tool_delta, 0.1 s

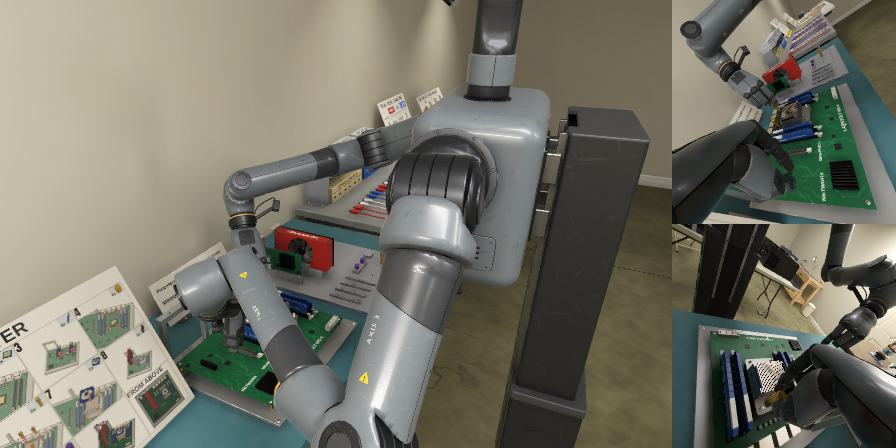R -184 604 944, 2 100 -2, 28 -2 -96, 1, tips 17 35 124, 25 59 125, 6 45 63, -14 43 56. L -194 585 710, 0 100 0, 6 0 -100, 0, tips 17 -36 124, 24 -56 125, 6 -44 75, -13 -40 67. Base. Camera 702, 0 43 90, 100 0 0

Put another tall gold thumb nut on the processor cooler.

R500500506500500500499t504515495i499486494m500500500r500500500 L500500500t500500500i500500500m500500500r500500500 B500500500
